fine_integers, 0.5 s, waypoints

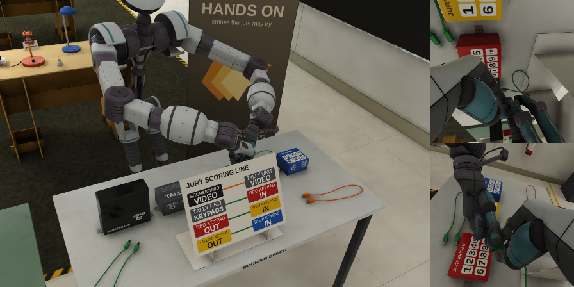R 777 12 196, -28 3 -96, 40 91 -9, 8, tips 21 44 153, 30 73 155, 5 71 154. L 756 32 189, 32 -95 1, 15 6 99, 0, tips 22 -44 153, 24 -74 155, 9 -55 81. Base. Camera 1719 -979 1268, -60 55 -58, 64 77 6
77704,1174,19556,-5999,-27897,474,825,2084,4374,15295,2955,7330,15464,536,7150,15421,75590,3183,18911,15183,3813,1337,14,2238,-4384,15342,2384,-7378,15505,875,-5499,8061,0,0,0

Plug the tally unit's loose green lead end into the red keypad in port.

77707,1161,19551,-6005,-27899,470,0,2346,6650,14435,2910,5691,14869,615,6518,15136,74204,5352,19036,15419,3437,1445,491,2250,-3953,15358,2330,-7802,15522,874,-5499,8076,-3,-9,-3
